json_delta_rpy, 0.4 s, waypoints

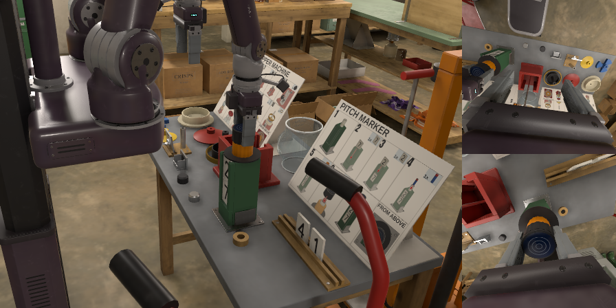R 367 -26 245, -1 0 -100, -10 -100 0, 55. L 290 177 401, 0 0 -100, 0 100 0, 94. Base. Camera -76 -965 743, 35 81 -47, 92 -38 4

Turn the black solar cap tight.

{"right": {"position": {"x": 1.0, "y": -0.6, "z": 0.3}, "rotation": {"roll": -0.4, "pitch": -0.4, "yaw": -48.3}, "grip": 0.49}, "left": {"position": {"x": -0.1, "y": 0.1, "z": 0.0}}}
